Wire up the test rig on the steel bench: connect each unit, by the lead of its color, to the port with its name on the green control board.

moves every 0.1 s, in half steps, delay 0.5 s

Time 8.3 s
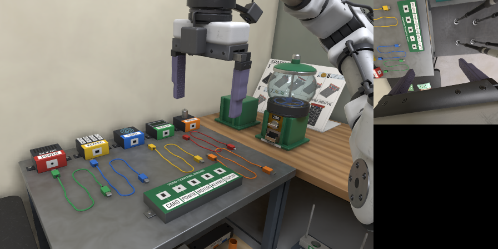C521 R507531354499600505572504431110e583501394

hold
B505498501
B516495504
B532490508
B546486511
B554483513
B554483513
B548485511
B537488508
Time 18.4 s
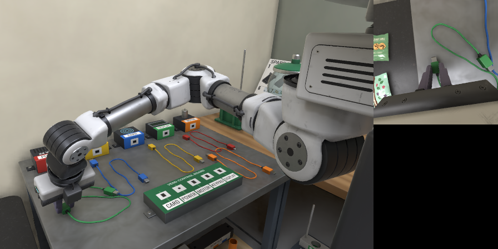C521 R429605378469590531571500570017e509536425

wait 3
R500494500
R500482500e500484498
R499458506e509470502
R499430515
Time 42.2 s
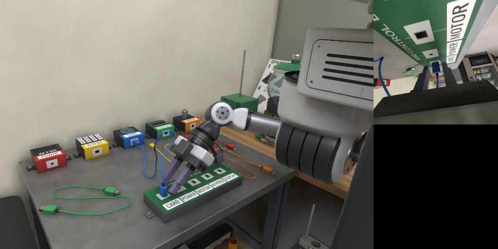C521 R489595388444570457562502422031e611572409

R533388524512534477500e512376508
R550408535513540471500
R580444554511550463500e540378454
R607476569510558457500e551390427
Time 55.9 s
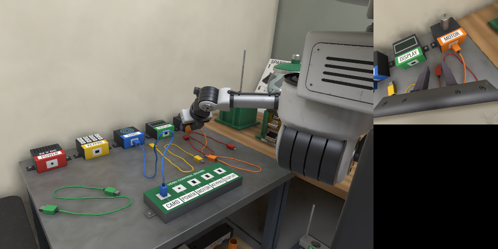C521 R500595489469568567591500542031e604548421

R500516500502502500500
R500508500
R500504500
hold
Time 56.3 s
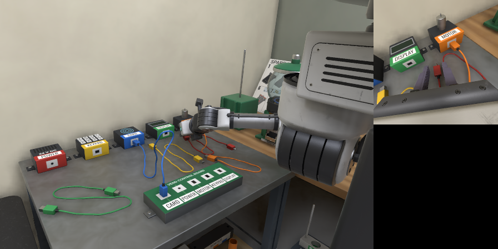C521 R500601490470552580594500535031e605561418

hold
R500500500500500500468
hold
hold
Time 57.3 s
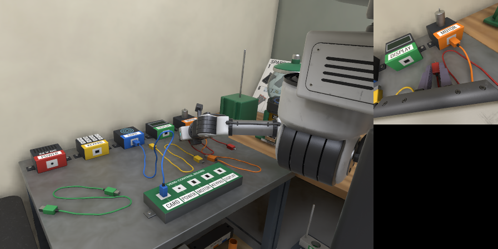C521 R500604489470551581594500534018e605565418

R501426496491508496500
R500398492487512494500
R502380487483514495500
R501376484479516496500
R500376478477518496500
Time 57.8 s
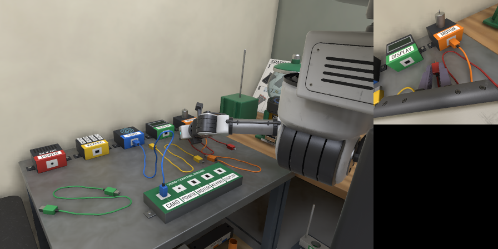C521 R500602490471551581594500534017e605564418

R494398458471522496500
R489432431462530495500
R481472402451538497500e430450530
R474502377443544499500e431432522
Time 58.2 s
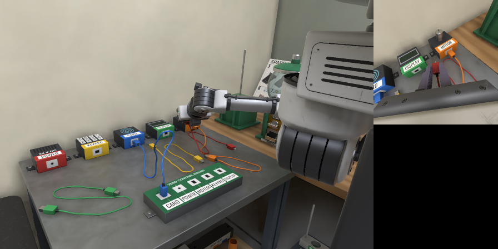C521 R501584488478559578596500527017e602550422

R471518361438548504500e442412507
R468524353437550510500e456436502
R466522354436552516500e473460499
R462524357437550522500e489502504
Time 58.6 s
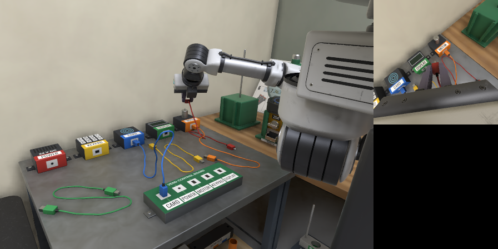C521 R500563480492574567599501511017e593535427

R467526360440550526500e511538506
R476532364445548531500
R494542373451546532500e562604494
R516556383457542533500e587618475
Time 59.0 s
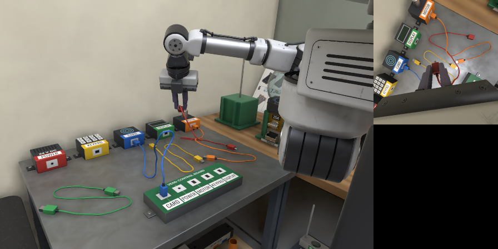C521 R495565453506595531598501479017e582521430

R531564398463536530500
R536566414470530526500
R530560433479522520500e582590441
R522554455489514514500e560560450
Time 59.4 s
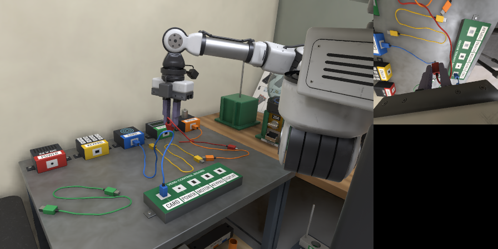C521 R489570424493599490585501447017e583526430

R515542473493508507500e536540465
R510530486e521528480
R505516493498500502500e510514488
hold
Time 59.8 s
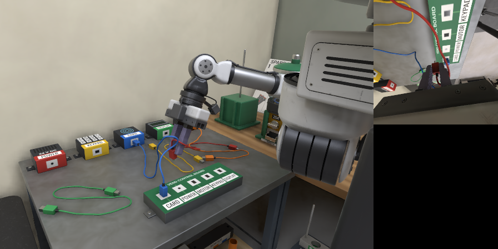C521 R494581403468590470568500427017e601548423

R500502500500500500500
R500500500
hold
hold
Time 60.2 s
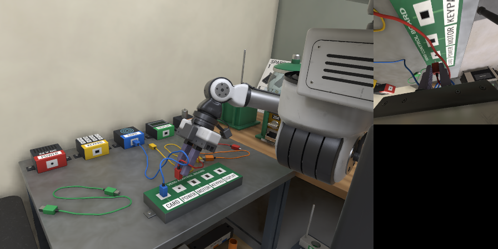C521 R497590396460586467563500422017e610558415

hold
hold
hold
hold
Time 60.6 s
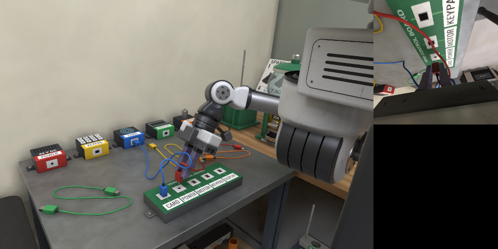C521 R498591396459585467563500423017e611559414

hold
hold
hold
hold
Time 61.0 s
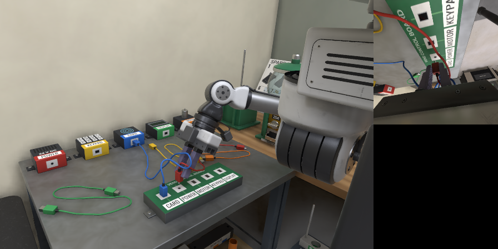C521 R498591396459585467563500423017e611559414

hold
hold
hold
hold
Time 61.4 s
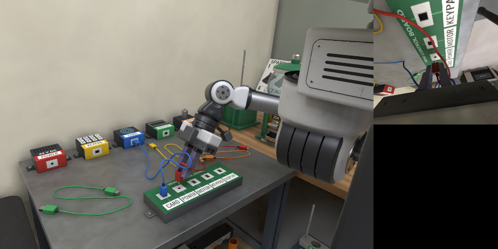C521 R498591396459585467563500423017e611559414

R500506500500502500500
R502512498
R502520498498504498500
R502522498
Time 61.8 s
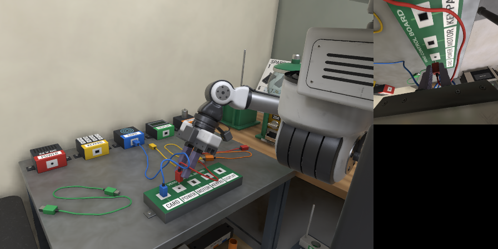C521 R498591396459585467563500423017e611559414

R500518500
R500512500
R500510500
hold
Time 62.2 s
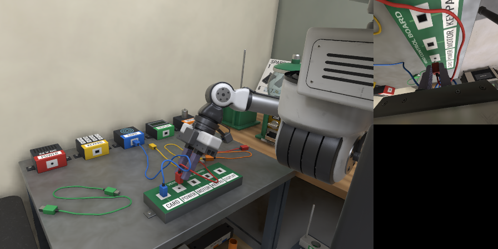C521 R498592396459585467563500422017e611559414

R500508500502500498500
hold
R500510500
R500514500
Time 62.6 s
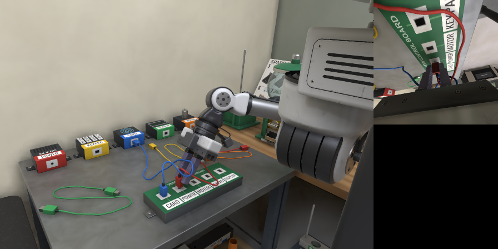C521 R498595395459585467562500421017e612561413

R498518500
R498524498503500495500
R498528498
R495532497
R495528497501500496500
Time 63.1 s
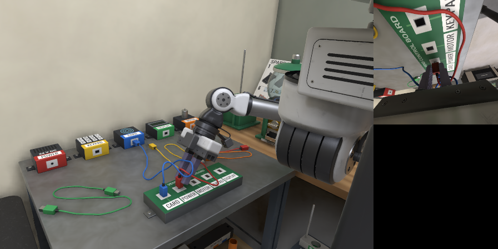C521 R498595395459585467562500421017e612561413

hold
hold
R498522498501500496500
R498514498499500496500
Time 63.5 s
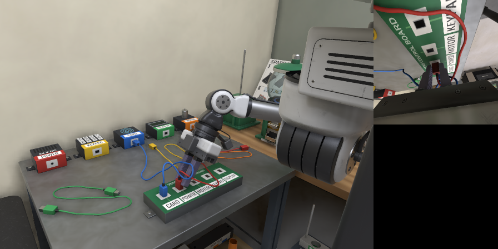C521 R498596395459585468561500421017e611562413

R500506500500500498500
R500498500498500500500
hold
hold
R500498500498500500514
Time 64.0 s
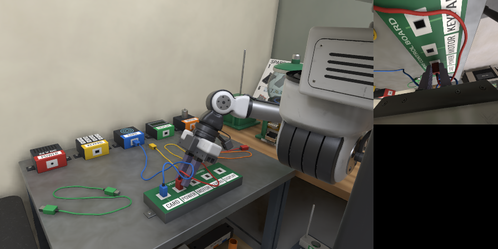C521 R498596395458585468561500421017e612563412

hold
hold
hold
hold
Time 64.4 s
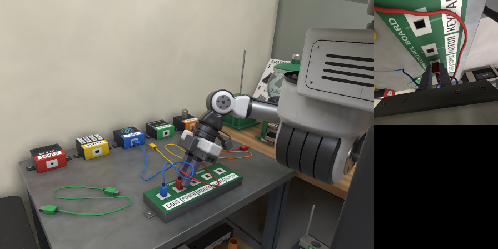C521 R498596395458585467561500421017e612563412

hold
R500498500
R505488503
R507474507502500498500e505474505
R514448511504502497500
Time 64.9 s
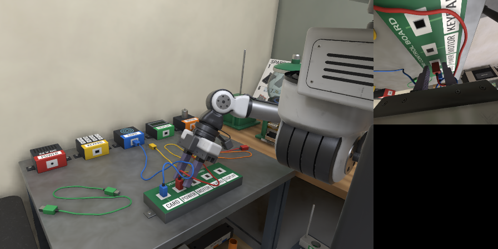C521 R498596395458585467561500421031e612563412

R517422515505502495500
R518398517506502491500e497426517
R516388519508502488500e488406521
R522392528511504486500
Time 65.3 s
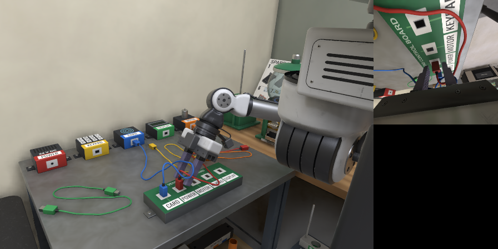C521 R499594396458585467561499421031e612563412

R531408543513504481500
R548440568514506477500e503430493
R564472589517506474500e513448483
R577492605519506472500e516458479
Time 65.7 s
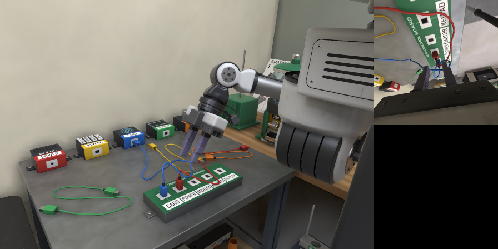C521 R502578399462588471560500420031e612552414

R583500612519508470500e514460479
R583504614518508468500e512448477
R586504616520508468500e509430472
R586502616520508468500e502434477
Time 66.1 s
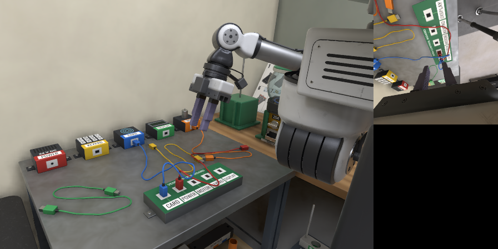C521 R510562410474595481557499418031e611534416

R585502614520508468500e494454489
R583504612518508468500e486470501
R580510609518506468500e483476505
R568534591517506470500e484492511
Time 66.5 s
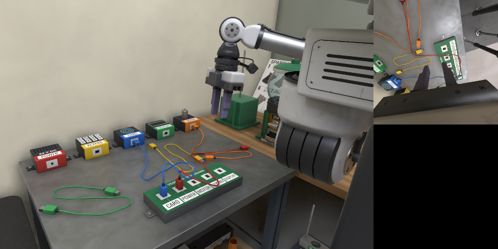C521 R526561433494600495553499415031e614525411

R554562569515506473500e487506515
R535594546512504477500e490526520
R520614529509504482500e490538524
R511616514508502486500e490544524
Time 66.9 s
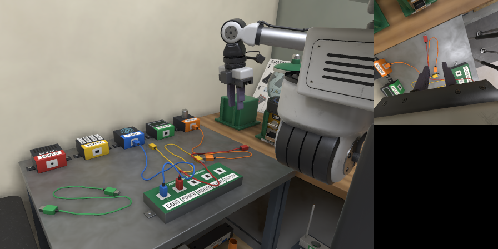C521 R542562456515599507547499412031e613515408

R508602509508502488500e492540520
R505570505e492528514
R502542502503500495500
R500518500
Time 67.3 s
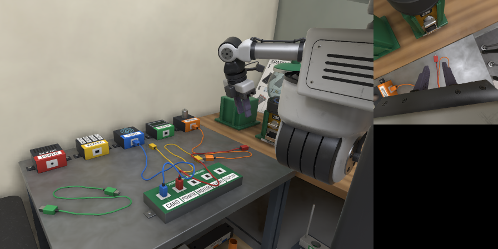C521 R552576469532593515544499410031e610516411

hold
hold
hold
R502506500500506500500
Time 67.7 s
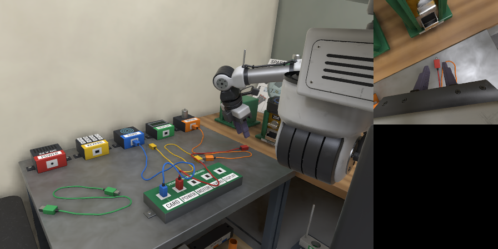C521 R553594471539590518543500410031e609523416

R506516501500510500500
R509526502500514500500
R509532502500514500500
R504532501500510500500
R502528500
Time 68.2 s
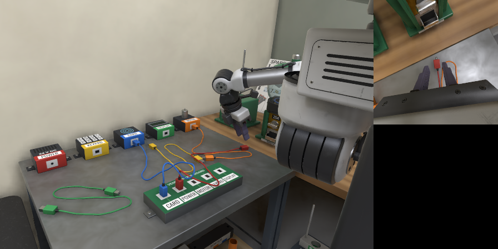C521 R553595471540590519543500410031e608524416

R500518500500502500500
R500512500
R500506500
hold
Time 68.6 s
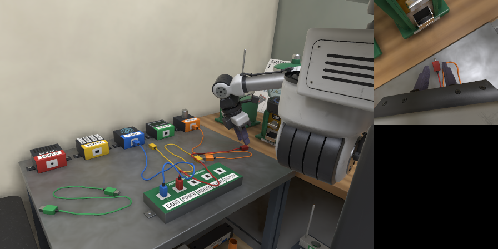C521 R555601471541590515534500406031e608527417

R500500500
hold
R500500500500500500468
hold
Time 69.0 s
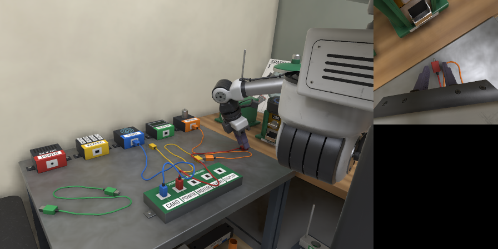C521 R555604471541590514533500405031e607530418

R500500500
hold
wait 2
R500498500
R500488500500498500500
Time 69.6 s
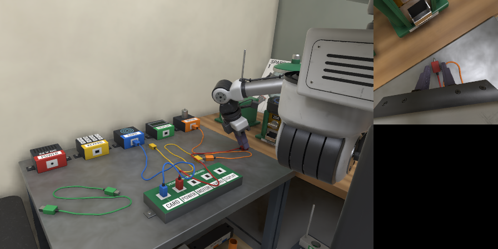C521 R555604471541590514533500406020e607530418

R498470500500496500500
R496440499500490500500e504462489
R491410498500484500500e503446485
R487386496500480500500e506438478
R480376494498478500500e500438480
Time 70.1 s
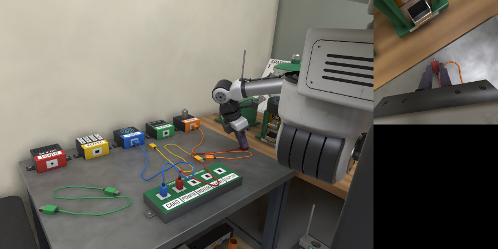C521 R555604471541590514533500406017e607530418

R472376491498474500500e494438481
R461384487500472500500e489442484
R441414479500470500500e479460498
R417446469500468500500e466474513
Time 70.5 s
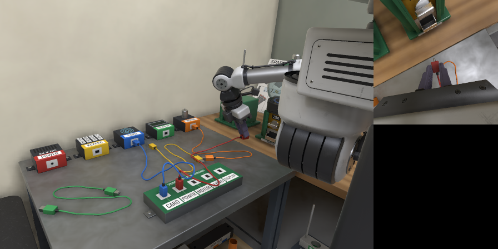C521 R554590471540590518541500409017e608524416

R393476462500466500500e452484528
R378492456500464500500e440490536
R370500452500462500500e431496542
R370502452500462500500e424494539
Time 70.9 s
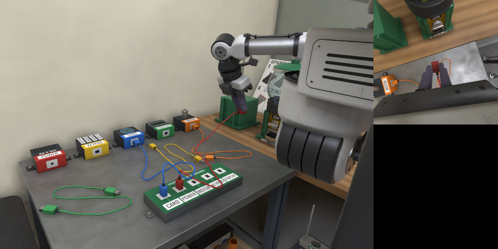C521 R547566468536590525557500418017e607511412

R372500451498464502500e417492536
R372500451498464502500e413498535
R370500452500462502500e408500532
R370500452500462500500e403500527
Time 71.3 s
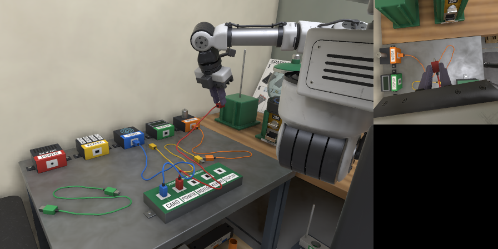C521 R525561460529590533575500434017e598507417

R370498452500462500500e400500521
R372500449500462502500e399502515
R372500449500462502500e398504510
R372500449500464502500e397506504
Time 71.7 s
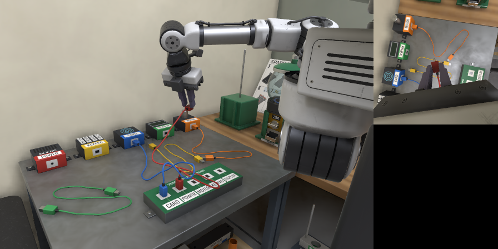C521 R499561449519590539590500456017e581506424

R370500450500464500500e396508498
R372500449500462500500e397510492
R372500449500462502500e399512485
R372500449498462502500e404512480
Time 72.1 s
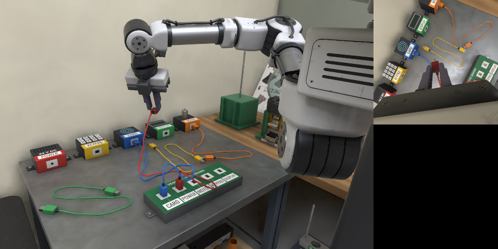C521 R473561439508590543598500482017e560506429

R374502451498462502500e404516476
R379508452500464502500e409520473
R398532459500466502500e427530480
R421562470500468502500e447540488
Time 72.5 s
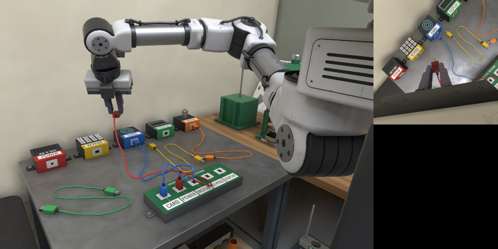C521 R447561428497590544600499508017e538507428

R448596482500470502500e470550502
R466618490500472502500
R475622497500474500500
R476612501500476500500
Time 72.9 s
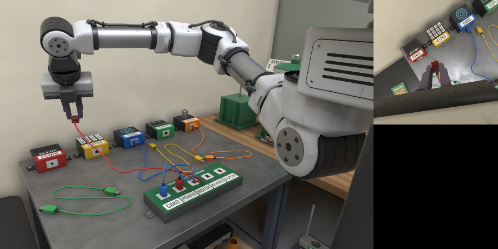C521 R421562417486590541594500533017e518510423

R477586508500482500500e491546504
R479560516500488502500e494528501
R485536519500494502500
R490522514500496500500
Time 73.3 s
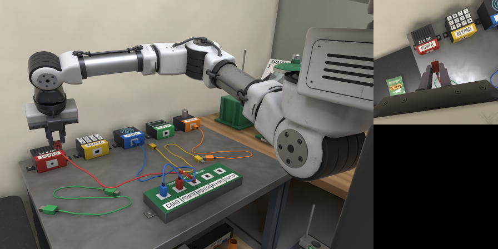C521 R411582413477590537585500552017e510520423

hold
hold
hold
R500500500
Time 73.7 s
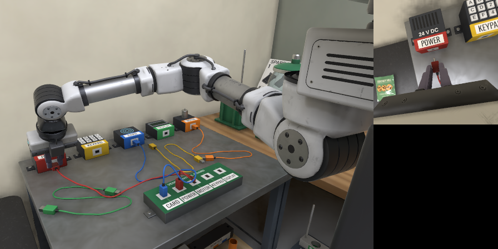C521 R406598415473590534578500562017e508530424

hold
R497502505500500502500
R494502509
R492504514500500502500
R489504514500500502500
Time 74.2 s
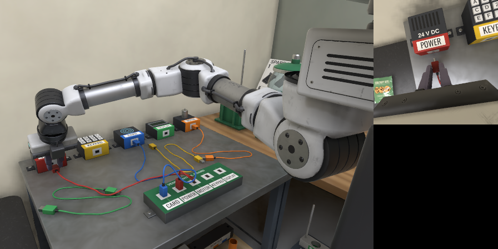C521 R405600416472590534578500563017e507532424

R489502514
R490500514502500502500
R492500512
R494500509
hold
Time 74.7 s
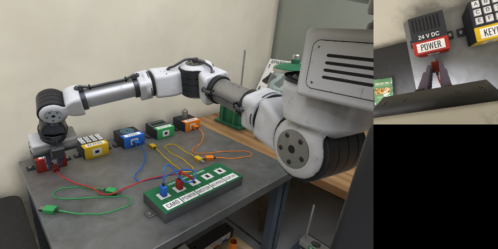C521 R404600418472590534578501563017e507533424

R495500505
hold
hold
R492500512503500504500
